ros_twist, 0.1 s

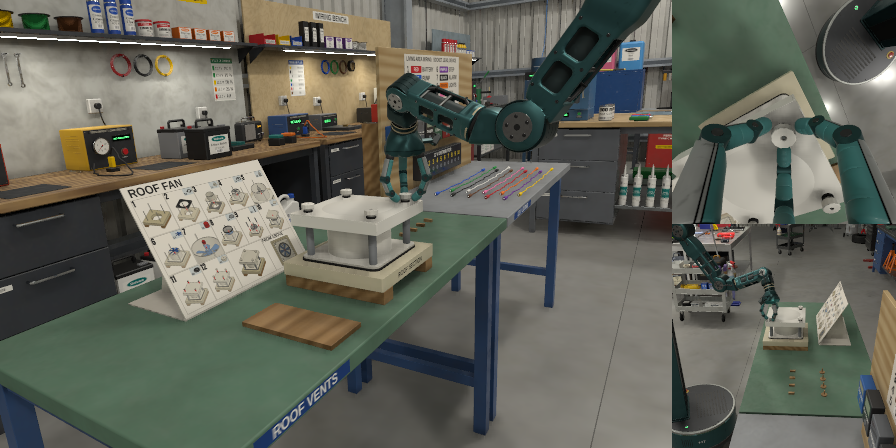R 485 -280 989, 0 0 -100, -17 98 1, 33, tips 0 -25 152, 20 12 151, -22 13 152. Base. Camera 382 878 1233, 22 -94 -26, -97 -21 -6

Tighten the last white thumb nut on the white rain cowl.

twist: {linear: {x: 0.000, y: 0.000, z: 0.000}, angular: {x: -0.01, y: -0.04, z: 1.88}}
gripper: {position: 0.035}
thumb: {thumb_x: 0.000, thumb_y: 0.000, thumb_z: 0.000}
index: {index_x: -0.013, index_y: -0.006, index_z: 0.002}
middle: {middle_x: 0.000, middle_y: 0.000, middle_z: 0.000}
cmd_vel: {linear: {x: 0.000, y: 0.000}, angular: {z: 0.00}}
